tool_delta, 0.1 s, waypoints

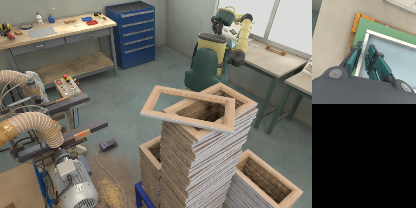R 815 1084 2865, 35 91 24, 56 0 -83, 19. Base. Camera 1153, 0 62 78, 100 0 0

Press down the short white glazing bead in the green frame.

R500500500500500500481 B500500500
